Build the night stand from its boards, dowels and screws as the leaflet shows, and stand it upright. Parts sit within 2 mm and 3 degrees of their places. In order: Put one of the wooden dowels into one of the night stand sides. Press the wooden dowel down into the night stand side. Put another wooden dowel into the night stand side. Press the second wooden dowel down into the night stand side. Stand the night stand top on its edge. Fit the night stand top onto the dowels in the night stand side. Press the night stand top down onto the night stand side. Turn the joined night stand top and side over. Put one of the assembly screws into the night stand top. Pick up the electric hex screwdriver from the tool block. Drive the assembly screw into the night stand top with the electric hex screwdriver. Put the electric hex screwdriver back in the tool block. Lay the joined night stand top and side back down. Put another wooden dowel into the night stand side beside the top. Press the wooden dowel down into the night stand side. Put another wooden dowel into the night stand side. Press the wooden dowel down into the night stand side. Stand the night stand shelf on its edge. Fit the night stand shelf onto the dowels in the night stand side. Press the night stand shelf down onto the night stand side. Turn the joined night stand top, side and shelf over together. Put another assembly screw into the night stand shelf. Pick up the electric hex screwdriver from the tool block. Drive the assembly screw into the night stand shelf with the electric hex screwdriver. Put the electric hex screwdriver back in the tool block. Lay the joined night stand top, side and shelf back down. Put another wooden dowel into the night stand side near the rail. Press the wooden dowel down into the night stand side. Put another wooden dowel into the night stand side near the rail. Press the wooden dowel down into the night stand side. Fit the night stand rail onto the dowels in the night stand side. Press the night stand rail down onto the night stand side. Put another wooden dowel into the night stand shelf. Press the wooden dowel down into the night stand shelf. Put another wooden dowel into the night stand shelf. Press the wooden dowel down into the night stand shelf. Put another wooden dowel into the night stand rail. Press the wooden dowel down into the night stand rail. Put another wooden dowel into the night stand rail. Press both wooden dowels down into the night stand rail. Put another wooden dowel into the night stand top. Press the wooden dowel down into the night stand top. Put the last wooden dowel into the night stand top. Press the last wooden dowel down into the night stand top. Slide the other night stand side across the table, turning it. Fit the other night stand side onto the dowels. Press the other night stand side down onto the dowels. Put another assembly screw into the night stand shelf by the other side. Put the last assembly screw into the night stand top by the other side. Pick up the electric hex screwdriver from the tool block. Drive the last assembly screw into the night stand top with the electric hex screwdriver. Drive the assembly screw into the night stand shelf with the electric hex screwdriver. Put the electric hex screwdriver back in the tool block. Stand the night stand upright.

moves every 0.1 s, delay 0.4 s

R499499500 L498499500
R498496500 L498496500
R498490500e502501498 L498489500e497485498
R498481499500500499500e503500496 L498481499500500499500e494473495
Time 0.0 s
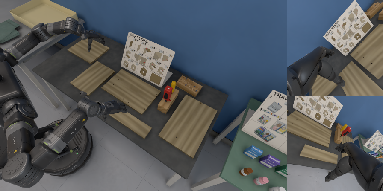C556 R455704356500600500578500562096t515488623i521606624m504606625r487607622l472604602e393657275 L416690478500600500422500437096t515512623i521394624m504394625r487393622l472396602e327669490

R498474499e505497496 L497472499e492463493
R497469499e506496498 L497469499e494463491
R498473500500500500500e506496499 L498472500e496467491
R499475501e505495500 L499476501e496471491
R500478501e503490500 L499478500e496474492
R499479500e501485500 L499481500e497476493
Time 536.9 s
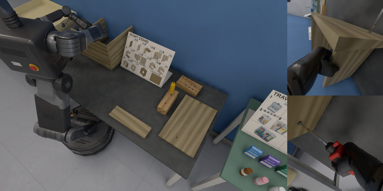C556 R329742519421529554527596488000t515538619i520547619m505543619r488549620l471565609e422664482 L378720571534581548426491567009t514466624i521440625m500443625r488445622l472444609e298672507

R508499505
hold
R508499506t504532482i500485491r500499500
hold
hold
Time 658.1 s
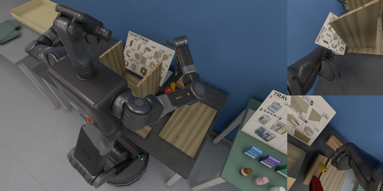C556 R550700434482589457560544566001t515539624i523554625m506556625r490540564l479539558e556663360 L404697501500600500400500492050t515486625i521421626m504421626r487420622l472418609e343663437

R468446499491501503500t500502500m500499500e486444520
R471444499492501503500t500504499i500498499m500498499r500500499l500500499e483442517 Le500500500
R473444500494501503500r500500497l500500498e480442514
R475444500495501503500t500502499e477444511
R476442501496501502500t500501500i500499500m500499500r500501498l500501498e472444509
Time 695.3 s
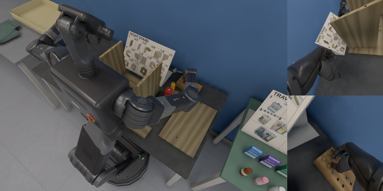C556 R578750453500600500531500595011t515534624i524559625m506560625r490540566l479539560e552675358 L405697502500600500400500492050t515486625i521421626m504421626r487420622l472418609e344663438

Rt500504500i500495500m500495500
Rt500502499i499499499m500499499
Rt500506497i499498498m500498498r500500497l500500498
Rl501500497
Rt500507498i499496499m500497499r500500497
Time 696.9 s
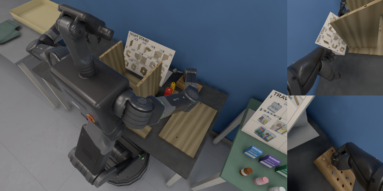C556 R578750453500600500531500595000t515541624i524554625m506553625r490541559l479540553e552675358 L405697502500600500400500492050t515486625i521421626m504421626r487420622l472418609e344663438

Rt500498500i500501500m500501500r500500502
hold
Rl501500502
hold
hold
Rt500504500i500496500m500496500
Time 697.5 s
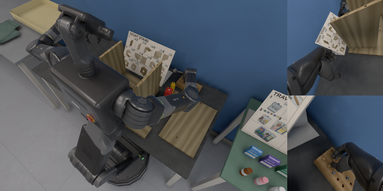C556 R578750453500600500531500595010t515534624i524559625m506559625r490540566l478539558e552675358 L405697502500600500400500492050t515486625i521421626m504421626r487420622l472418609e344663438

hold
Rt500500501i499500500m500501500
Rt500504499i499498499m500498499r500500499l500500499
Rt500501500i500499500m500499500r500501500l500500499
Rt500503499r500500499
Rt500505498i500498499m500498499r500500497l500501498
Rl501500497
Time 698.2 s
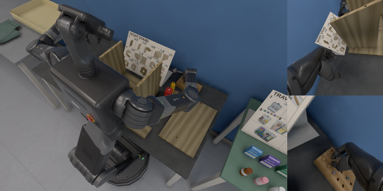C556 R578750453500600500531500595006t515536624i523557625m506557625r490540566l479539560e552675358 L405697502500600500400500492050t515486625i521421626m504421626r487420622l472418609e344663438

Rt500505499i500497499m500498499r500500497l501500497
Rr500500497l500500498
Rr500500497l500500498
Rr500500497l500500498
Rr500501498l500501498
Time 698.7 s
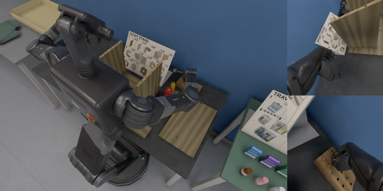C556 R578750453500600500531500595000t515540623i523555624m506555624r490540563l479539557e552675358 L405697502500600500400500492050t515486625i521421626m504421626r487420622l472418609e344663438

Rr500501498
Rl500501499
Rr499501499l500501499
R500498499m500497500
R500494499r500501499
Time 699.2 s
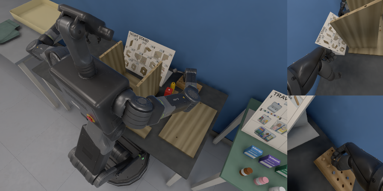C556 R578750453500600500531500595000t515541623i524554625m506555625r490540559l479540553e552675358 L405697502500600500400500492050t515486625i521421626m504421626r487420622l472418609e344663438

R501488499t500504499m500497499r500501499e506492498
R501480499t500503499r500501500
R500472499t500502499i499499500m500499499r500500501l501500501
R499465495t500501499r500500502l501499502
R498460489t500501500r500499503
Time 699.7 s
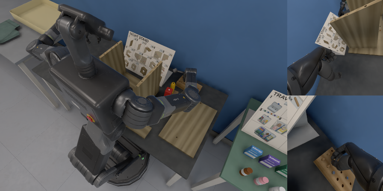C556 R578749453500600500531500595000t515541624i524554625m506555625r490542558l478541552e552675358 L405697502500600500400500492050t515486625i521421626m504421626r487420622l472418609e344663438

R496459476l500499502
R494461464t500504499m500498499
R493461457500501500500t500503499
R492461455t500502500m500499500e520480453
R491461455500501501500t500501500i500499500
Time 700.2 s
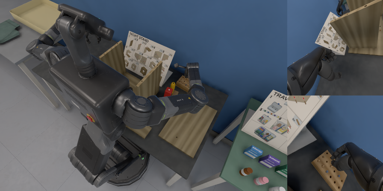C556 R578734450500600500532500595000t515540624i523554625m506555625r490541560l479540554e559669353 L405697503500600500400500492050t515486625i521421626m504421626r487420622l472418609e344663438

R492461456499501501500t500501500r500500501
R492461456499501501500t500500499m500499500l500500501
R492461456499501501500r500500502
R492462455500501501500l501500502
R492462456500501501500
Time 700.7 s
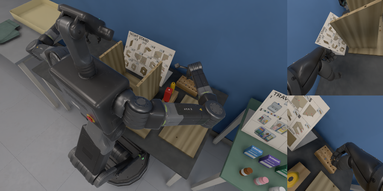C556 R574716430501600501533499594000t515540624i524554625m506555625r490541561l478540555e569661331 L405697502500600500400500492050t515486625i521421626m504421626r487420622l472418609e344663438

R493465460t500501501
R494470466499501501500t500502500
R496479476
R498486484
R499493492t500501500
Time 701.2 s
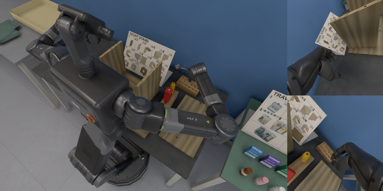C556 R570698410501600501535499594000t515539624i524554625m506555625r490541563l479540557e571652310 L405697502500600500400500492050t515486625i521421626m504421626r487420622l472418609e344663438

hold
Rr500499501
Rt500501500
hold
Rl500499501
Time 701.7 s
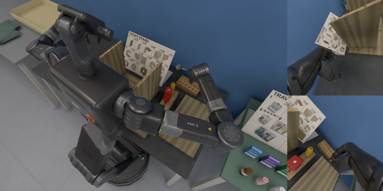C556 R568690401500600500536500593000t515540624i524554625m506555625r490541563l479540557e570647300 L405697502500600500400500492050t515486625i521421626m504421626r487420622l472418609e344663438

hold
R502500500
hold
R501500500
hold
hold
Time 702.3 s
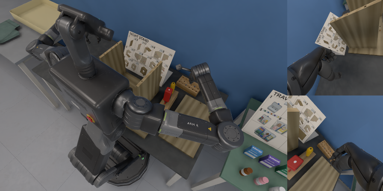C556 R568690401500600500536500593000t515540624i524554625m506555625r490540564l479539558e570647300 L405697502500600500400500492050t515486625i521421626m504421626r487420622l472418609e344663438

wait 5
B498500500
B490499500
B477499500
B465498500
B455497500
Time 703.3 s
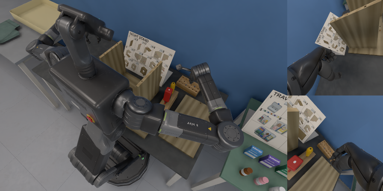C556 R568690401500600500536500593000t515540624i524554625m506555625r490540564l479539558e570647300 L405697502500600500400500492050t515486625i521421626m504421626r487420622l472418609e344663438

B447496500
B443497500
B442497500
B444497501
B449496501
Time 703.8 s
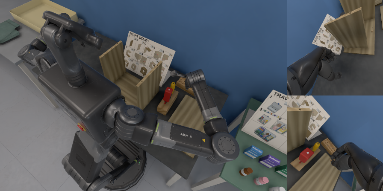C556 R558690388500600500536500593000t515540624i524554625m506555625r490540564l479539558e562647289 L395697489500600500400500492050t515486625i521421626m504421626r487420622l472418609e336663427

B457497500
B466498500
B478499500
B491499500
hold
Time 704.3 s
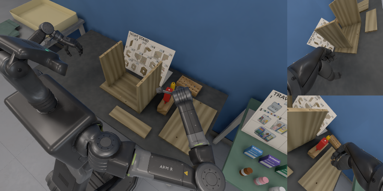C556 R541689364500600500536500593000t515540624i524554625m506555625r490540564l479539558e545647266 L378697465501600500400501492050t515486625i521421626m504421626r487420622l472418609e319663403

hold
hold
hold
hold
hold
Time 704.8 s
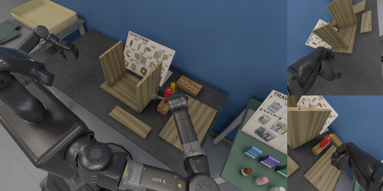C556 R537690359500600500536500593000t515540624i524554625m506555625r490540564l479539558e539647258 L374697460500600500400500492050t515486625i521421626m504421626r487420622l472418609e313662395

hold
hold
R490504501
R477509503500502501500
R461516505500503501500
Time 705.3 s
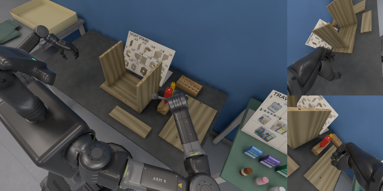C556 R537690358500600500536500593000t515540624i524554625m506555625r490540564l479539558e539647257 L374697459500600500400500492050t515486625i521421626m504421626r487420622l472418609e313663395

R453520507499503501500
R448524508499503501500
R449525509499503501500
R449527510500503501500
R451527510500503501500e494526538
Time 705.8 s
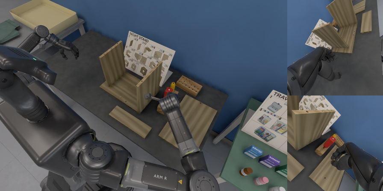C556 R527694360499600500538500592000t515540624i524554625m506555625r490540564l479539558e540649260 L374697459500600500400500492050t515486625i521421626m504421626r487420622l472418609e313663395

R451528511500504501500e490528542
R451528512500504501500
R451529513499503501500
R453529514499503500500
R454530517500504500500
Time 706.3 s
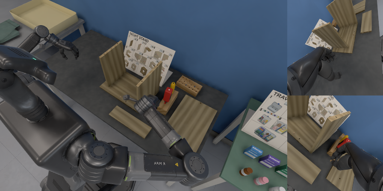C556 R502707365498600499543502590000t515540624i524554625m506555625r490540564l479539558e539661276 L374697459500600500400500492050t515486625i521421626m504421626r487420622l472418609e313663395

R455531520500504500500e469530542
R459531524500503500500e467525540
R463531530500503499500e465522539
R471531537501503499500e465519536
R479530542501503499500e467514533
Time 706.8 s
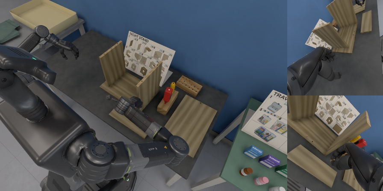C556 R479721373497600499548503587000t515540624i524554625m506555625r490540564l479539558e529676296 L374697460500600500400500492050t515486625i521421626m504421626r487420622l472418609e313663395

R489529546501502499500e470509530
R495528548501502499500e471505528
R501525545e474502525
R504521540501501499500e477500521
R506518532e481500516
